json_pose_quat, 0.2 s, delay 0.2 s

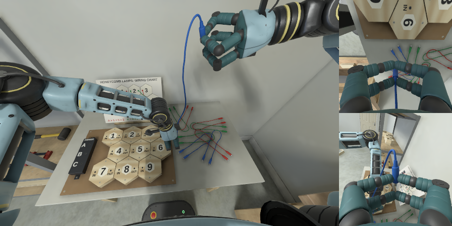R 415 -98 578, 29 91 -30, 93 -20 30, 5, tips 19 -10 108, 19 11 108, -19 5 107, -19 -5 107. L 386 -50 188, 0 -25 -97, 100 1 0, 0, tips 19 4 110, 19 -6 110, -19 -9 108, -19 9 108. Base. Head -5 48. Camera 132 -8 671, 67 -6 -74, -9 -100 0
{"right": {"position": [0.415, -0.098, 0.578], "rotation": [0.269, -0.567, -0.574, -0.526], "gripper": 0.005, "thumb": [0.019, -0.010, 0.108], "index": [0.019, 0.011, 0.108], "middle": [-0.019, 0.005, 0.107], "ring": [-0.019, -0.005, 0.107]}, "left": {"position": [0.386, -0.050, 0.188], "rotation": [0.090, 0.699, 0.704, -0.088], "gripper": 0.000, "thumb": [0.019, 0.004, 0.110], "index": [0.019, -0.006, 0.110], "middle": [-0.019, -0.009, 0.108], "ring": [-0.019, 0.009, 0.108]}, "base": [0.000, 0.000, 0.000], "head": [-0.087, 0.837]}

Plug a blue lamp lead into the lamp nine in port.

{"right": {"position": [0.423, -0.113, 0.497], "gripper": 0.000, "thumb": [0.019, -0.004, 0.103], "index": [0.019, 0.001, 0.100], "middle": [-0.019, -0.004, 0.099], "ring": [-0.019, 0.004, 0.099]}, "left": {"position": [0.361, 0.028, 0.193], "rotation": [0.090, 0.586, 0.803, -0.068], "thumb": [0.019, -0.002, 0.105], "index": [0.019, 0.002, 0.104], "middle": [-0.019, -0.003, 0.104], "ring": [-0.019, 0.003, 0.104]}}
